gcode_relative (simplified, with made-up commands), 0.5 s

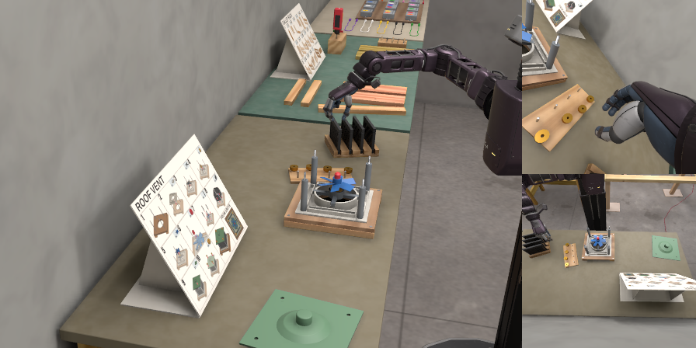R 488 -369 181, 4 3 -100, 99 16 4, 27, tips 13 19 105, 20 59 106, 5 59 105, -8 34 56, -18 33 50. Base. Camera 798 1691 951, -3 -90 -43, -100 2 2

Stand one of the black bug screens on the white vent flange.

G91 G1 X-39.7 Y-111.3 Z-20.0 A-1.3 B1.7 C-1.8 S27.0
